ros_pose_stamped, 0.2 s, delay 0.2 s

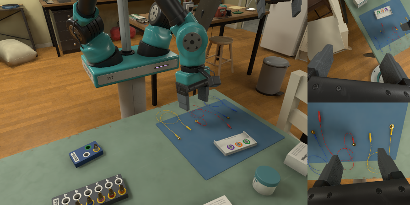R 640 -34 887, 16 3 -99, 13 -99 -1, 70. L 609 307 1110, 56 -34 -76, -57 -82 -6, 94. Camera 1085 -400 1251, -75 38 -55, 46 89 -2
right_pose: {position: {x: 0.6397, y: -0.0342, z: 0.8872}, orientation: {x: -0.995, y: -0.067, z: -0.079, w: 0.009}}
right_gripper: {position: 0.0700}
left_pose: {position: {x: 0.6088, y: 0.3070, z: 1.1097}, orientation: {x: 0.891, y: -0.292, z: 0.339, w: 0.080}}
left_gripper: {position: 0.0940}

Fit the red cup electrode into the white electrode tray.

right_pose: {position: {x: 0.6503, y: -0.0288, z: 0.8743}, orientation: {x: -0.995, y: -0.067, z: -0.079, w: 0.009}}
right_gripper: {position: 0.0251}
left_pose: {position: {x: 0.6088, y: 0.3071, z: 1.1097}, orientation: {x: 0.891, y: -0.292, z: 0.339, w: 0.080}}
